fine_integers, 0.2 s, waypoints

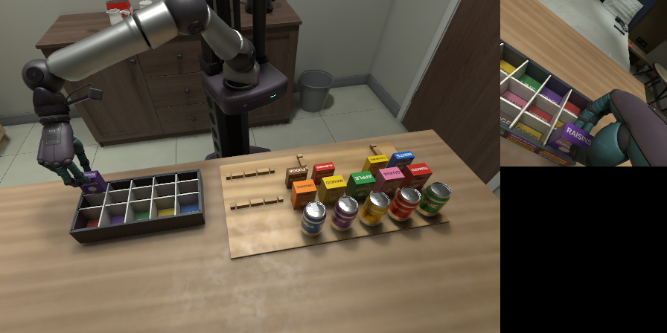R 313 -576 116, 1 3 -100, 93 -37 0, 20, tips 15 27 125, 24 62 126, 7 63 125, -10 43 56, -22 42 51. Base. Camera 905 -419 623, -59 31 -74, 49 87 -3
31305,-57584,11568,-25899,-17517,-435,2019,1524,2715,12453,2397,6179,12612,663,6287,12535,-988,4269,5567,-2187,4193,5051,0,0,0

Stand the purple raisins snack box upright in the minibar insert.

31385,-57621,8728,-25899,-17515,-417,530,1676,3916,12151,2329,5417,12395,630,5783,12354,-1019,4207,5594,-2116,4107,5117,1,3,0
